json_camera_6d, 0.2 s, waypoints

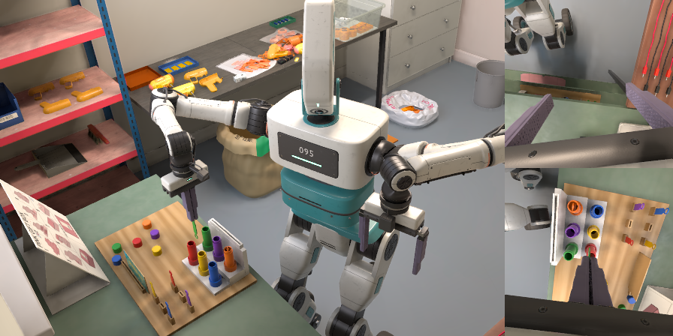R -178 142 1563, 7 80 59, -79 41 -46, 2. L 338 219 1295, 9 80 60, 79 31 -53, 128. Base. Camera 1259, -9 -80 -60
{"right": {"position": [-0.178, 0.142, 1.563], "rotation": [0.610, 0.437, -0.661, -0.789, 0.409, -0.458], "gripper": 0.002}, "left": {"position": [0.338, 0.219, 1.295], "rotation": [0.612, -0.516, 0.600, 0.786, 0.313, -0.533], "gripper": 0.128}, "base": [0.000, 0.000, 0.000]}

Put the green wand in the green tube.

{"right": {"position": [-0.163, 0.116, 1.591], "rotation": [0.616, 0.436, -0.656, -0.784, 0.425, -0.453], "gripper": 0.000}, "left": {"position": [0.338, 0.219, 1.295], "rotation": [0.612, -0.515, 0.600, 0.786, 0.312, -0.534], "gripper": 0.128}, "base": [0.000, 0.000, 0.000]}
